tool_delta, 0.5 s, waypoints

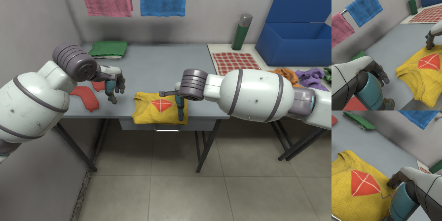R 67 546 507, 0 100 0, 0 0 100, 111, tips 21 -7 153, 30 124 155, 6 125 154. L -205 465 498, 0 100 -1, -18 -1 -98, 45, tips 21 -25 153, 30 -91 154, 6 -90 155. Base. Head 0 49. Camera 1353, 0 75 66, 100 0 0

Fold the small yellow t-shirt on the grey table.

R496500487499500498483t500510500i500491500m499489501 L518500499503500501516t500509500i500490500m500490500 B500500500
